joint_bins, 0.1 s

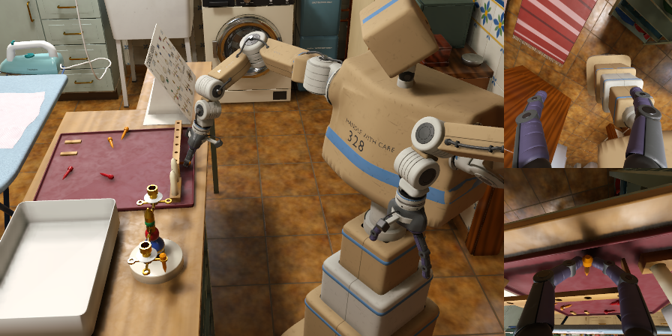R joints 100 94 -123 98 -52 -21 51, 288 -646 829, 24 -29 -93, 77 64 0, 11, tips 0 -15 146, 0 13 146. L joints 139 36 -112 140 -65 30 -76, 261 227 1041, 0 0 -100, 0 -100 0, 126, tips 0 75 146, 0 -74 147. Torso joints 502. Base. Camera 1038 713 1894, -49 -65 -58, -79 61 -1

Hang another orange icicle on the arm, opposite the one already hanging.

128 135 131 137 124 124 129 0 128 128 128 128 128 128 128 128 128 128 128 128 128 255 128 128 128 128 128 128 128 128 128 128
